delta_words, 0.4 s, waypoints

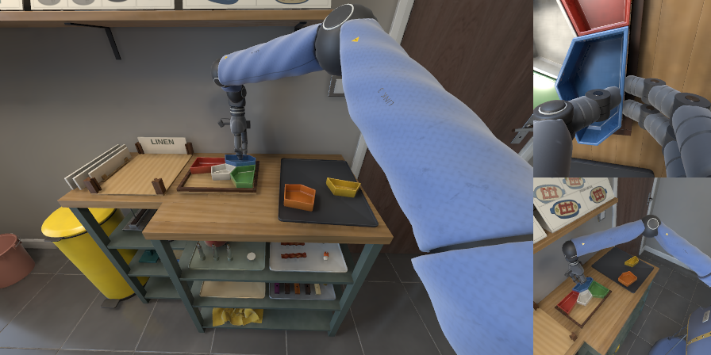R -119 413 794, 0 100 -8, 4 8 100, 0, tips 0 -11 175, 15 10 177, -15 10 177. Base. Head -11 34. Camera 478, 0 56 83, 100 0 0

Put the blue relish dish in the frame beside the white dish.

R down 17 tipaway 0t500522488i500482492m500483492 B500500500 E500500
